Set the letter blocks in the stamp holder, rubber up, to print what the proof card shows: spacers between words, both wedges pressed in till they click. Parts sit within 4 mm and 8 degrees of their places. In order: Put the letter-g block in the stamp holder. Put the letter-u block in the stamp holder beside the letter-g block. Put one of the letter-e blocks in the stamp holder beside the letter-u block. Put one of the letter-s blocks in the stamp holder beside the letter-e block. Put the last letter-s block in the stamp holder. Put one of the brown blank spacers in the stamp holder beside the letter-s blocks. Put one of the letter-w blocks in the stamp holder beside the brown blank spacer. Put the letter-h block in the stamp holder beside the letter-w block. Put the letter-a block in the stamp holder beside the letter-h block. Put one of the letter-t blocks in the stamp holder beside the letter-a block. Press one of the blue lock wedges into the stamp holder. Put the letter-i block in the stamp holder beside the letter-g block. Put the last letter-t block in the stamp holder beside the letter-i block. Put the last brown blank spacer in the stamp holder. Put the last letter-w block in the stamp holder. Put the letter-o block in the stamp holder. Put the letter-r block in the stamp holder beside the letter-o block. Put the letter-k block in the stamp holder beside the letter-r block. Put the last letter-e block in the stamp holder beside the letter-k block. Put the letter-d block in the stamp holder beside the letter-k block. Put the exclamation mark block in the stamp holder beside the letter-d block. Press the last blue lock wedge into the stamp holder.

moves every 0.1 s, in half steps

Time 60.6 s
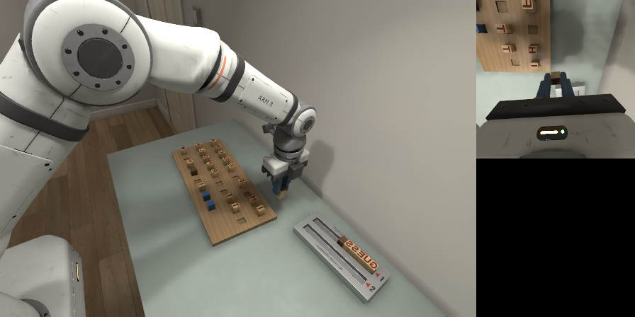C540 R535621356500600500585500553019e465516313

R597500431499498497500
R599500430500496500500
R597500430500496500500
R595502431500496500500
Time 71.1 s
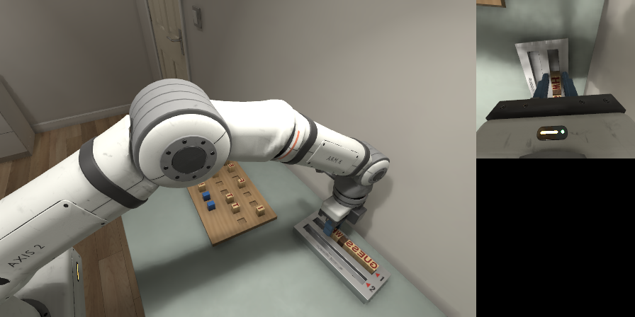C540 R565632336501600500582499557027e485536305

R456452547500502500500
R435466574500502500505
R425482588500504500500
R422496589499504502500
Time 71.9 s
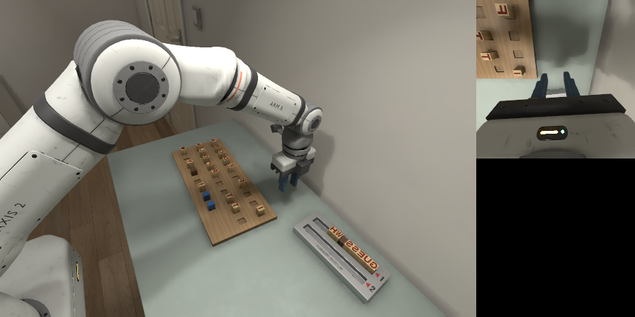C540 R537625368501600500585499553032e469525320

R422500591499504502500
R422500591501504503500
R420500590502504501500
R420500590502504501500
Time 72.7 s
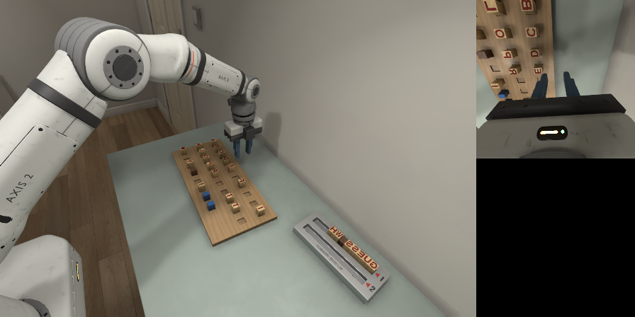C540 R508625403501600499587500549032e454528339

R420500590501504503500
R422500589501504503500
R422502589502504501500
R427506582500504500500
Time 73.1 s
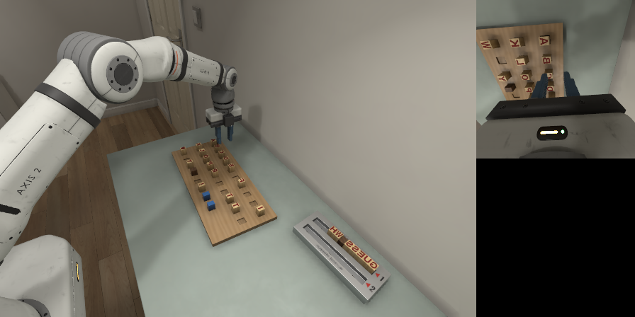C540 R490625424500600500589500545032e446535348

R436514570500504500500
R457522550
R477524526
R491518510
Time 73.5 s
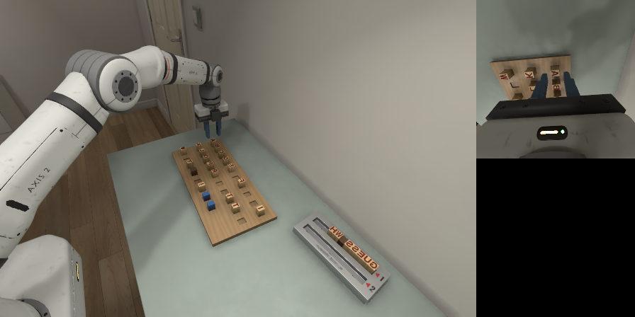C540 R480629435500600499590500544032e442543355

hold
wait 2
R500500500
hold
R500506500
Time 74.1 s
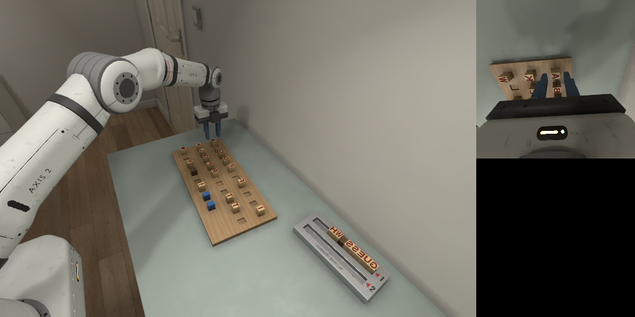C540 R480630435500600499590500544032e442544355

R500518500
R501528498500500500496
R501530498
R501520498
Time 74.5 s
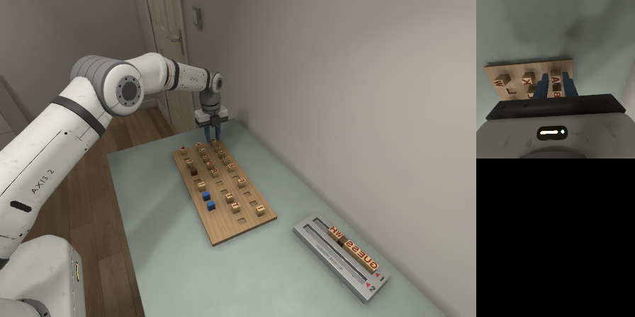C540 R480635435500600499590500544028e443546356

R500510500
hold
hold
R498498499500500500484
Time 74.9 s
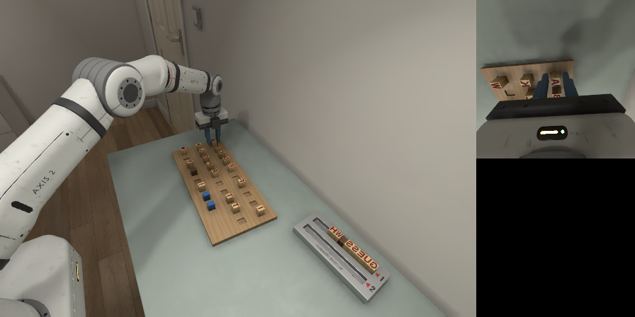C540 R480636435500600500590500544028e443546356

hold
hold
hold
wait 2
R500492500500500500490
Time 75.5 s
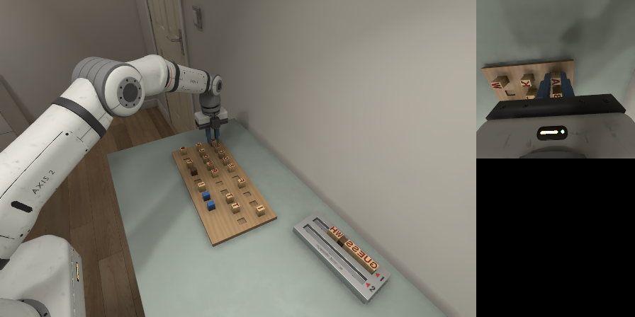C540 R480636435500600500590500544019e443546356

R500476500
R506452495
R512428487
R529430467500498500500
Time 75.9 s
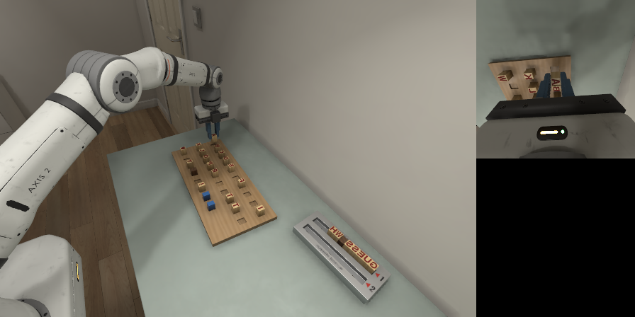C540 R481628434500600500590500544019e442542354

R549450442500496500500
R568476423500496500500
R575490414500496500500
R575498414500496500500
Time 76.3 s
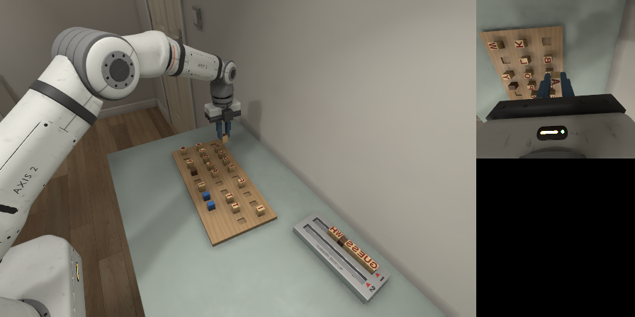C540 R493621420500600500589500546019e447531345

R575500414498496499500
R577500415498496499500
R575498414
R575500414500498500500
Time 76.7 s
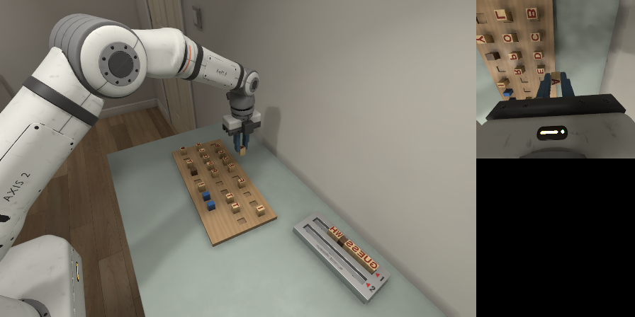C540 R508621402500600500587500549019e455526336

R575498414501496498500
R575500414
R574498416498496499500
R574500416498496499500
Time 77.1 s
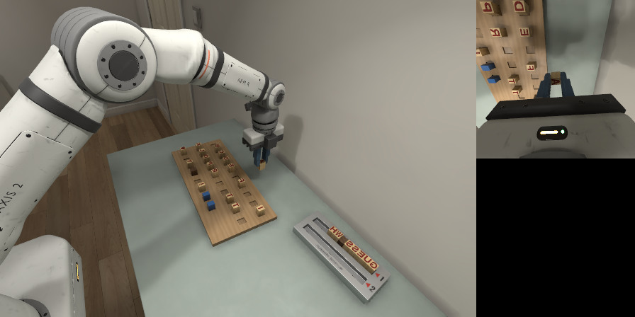C540 R523621385500600500586500551019e462523327

R577500415500496500500
R575500414500496500500
R575498414
R574500416499496497500
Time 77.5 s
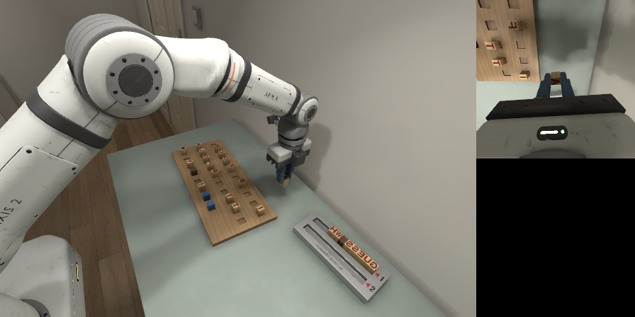C540 R538621367500600500585500553019e469524319

R575500414501496498500
R575500414
R574500416500498500500
R567506425498496499500
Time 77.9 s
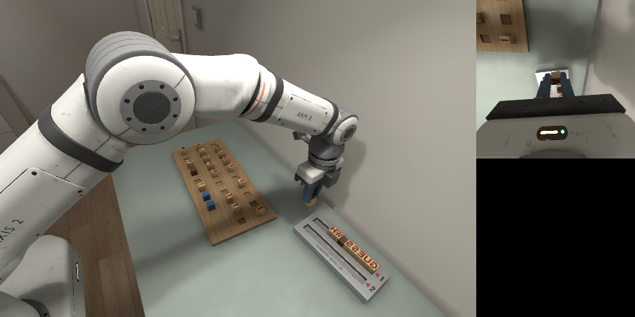C540 R553621350500600501584499555019e477527310

R556514436498496499500
R537522455
R520522477501498498500
R507516492
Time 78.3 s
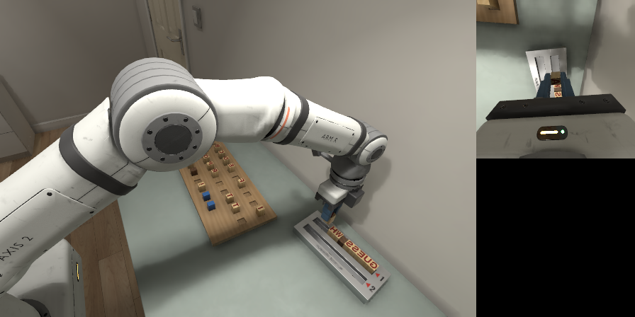C540 R562625340500600500582500557019e482531306

hold
hold
R500500500
hold
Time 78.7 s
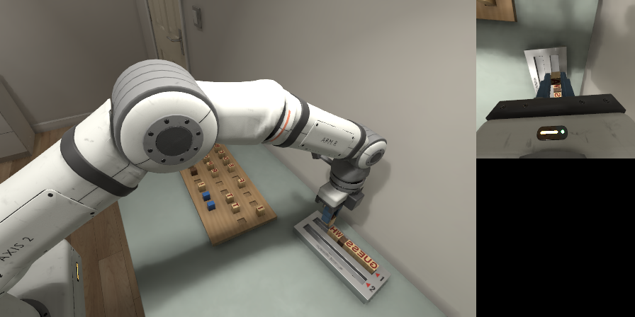C540 R562626340501600500582499557019e482532306

R500506500
R500518500
R498528499
R498530499
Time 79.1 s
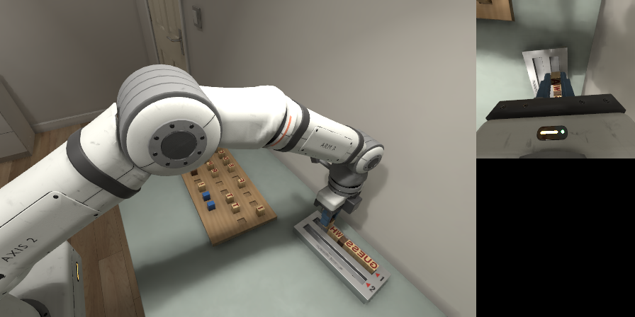C540 R562630340501600500582499557019e483533306

R500526500
R500522500
R501518498
R501514496
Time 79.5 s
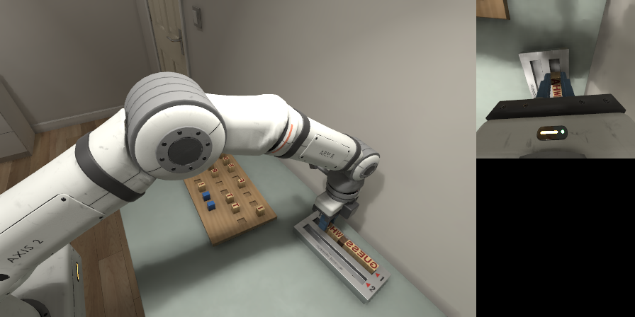C540 R562634340501600500582499557019e484535307

R501510496
hold
hold
R501502498500500500510
R501502498500500500504
